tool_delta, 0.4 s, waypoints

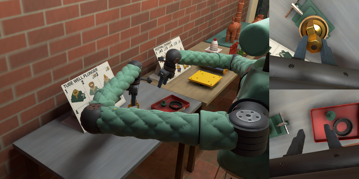R 187 805 1556, -22 96 19, 65 0 76, 45. L 15 837 1393, 0 100 0, -10 0 -100, 29. Camera 1008, 1 48 88, 100 -2 0

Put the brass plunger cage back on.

R500500500 L500500499500500597471
